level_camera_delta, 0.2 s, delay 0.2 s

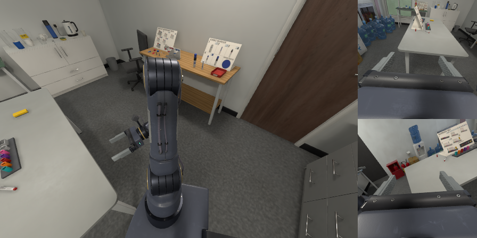R -287 482 256, -83 11 -54, -51 24 83, 110. L -374 515 -516, -75 24 61, 63 0 78, 110. Base. Head -80 48. Camera 770, 0 74 67, 100 0 0

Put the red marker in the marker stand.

L500500500 B498397559
